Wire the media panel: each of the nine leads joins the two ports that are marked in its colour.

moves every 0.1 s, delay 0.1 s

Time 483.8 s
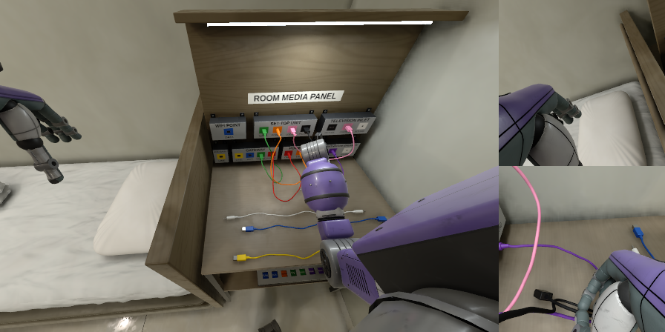C546 R571632360495588548589525463000t518538607i519552609m506543574r490540566e553604274 L419548302500600500545500411096t515512623i521394624m504394625r487393622e385538233 E473546

Rt500505499
Rt500503498i500497498
Rt501507495i501492494m500500497r500500498
Rt501512493i502489492r500500497
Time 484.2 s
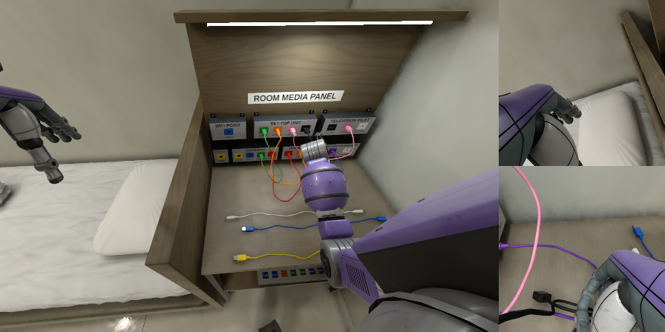C546 R571632360495588548589525463000t518538607i519552609m506543574r490540566e553604274 L419548302500600500545500411096t515512623i521394624m504394625r487393622e385538233 E473546

Rt502513493i503488492m500500497
Rm500500497r500500497
Rm500500497r500500497
Rm500500497
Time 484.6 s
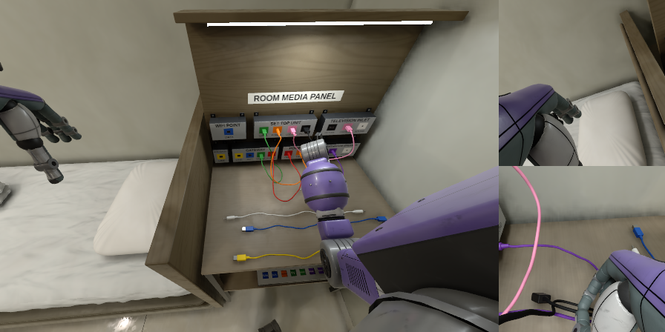C546 R571632360495588548589525463000t517539607i519551609m506544570r490540562e553604274 L419548302500600500545500411096t515512623i521394624m504394625r487393622e385538233 E473546

Rm500500497r500500497
Rm500500497
R500499499m500500497r500501497
R498496495501499499500m500500497
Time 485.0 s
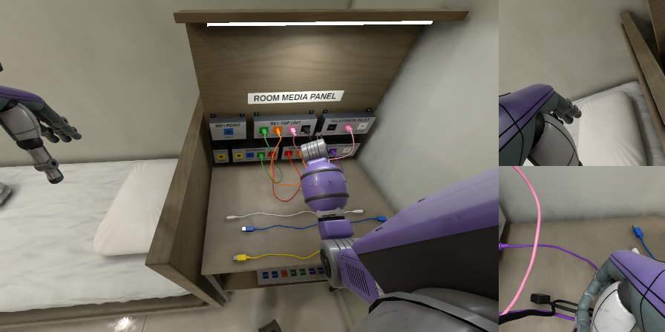C546 R571632360495588548589525463000t518539607i519551609m506544566r490540559e553604274 L419548302500600500545500411096t515512623i521394624m504394625r487393622e385538233 E473546

R496492489501498497500m500500497r500501498
R493489482501495495500m500501498r500501498
R492488477501491493500r500501499
R493492477502487493500m500501499r500501499
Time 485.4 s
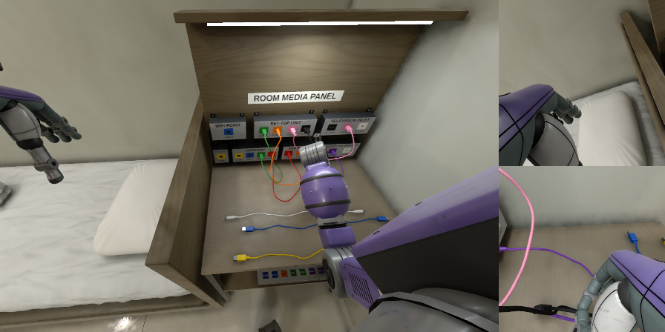C546 R570628355497587549592521468000t518539607i519551609m506544563r490542556e553606270 L419548302500600500545500411096t515512623i521394624m504394625r487393622e385538233 E473546

R494495478502485493500r500501500e518504468
R495497480501484494500
R495498481501484494500r500501500
R495500483501483495500
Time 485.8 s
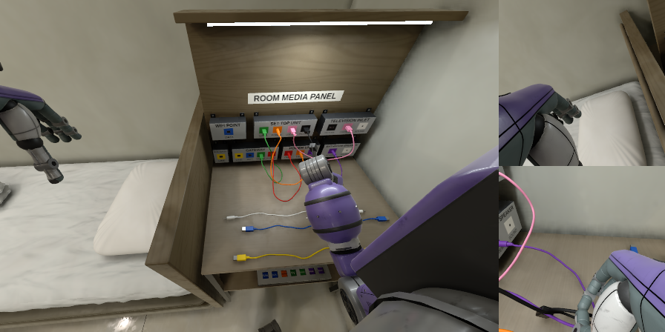C546 R567626345494587550599511491000t518539607i519551609m506545562r490543556e561607254 L419548302500600500545500411096t515512623i521394624m504394625r487393622e385538233 E473546

R496501487501483495500
R497502490501483496500
R497503493502483497500e523492478
R496503494502483498500e524491480
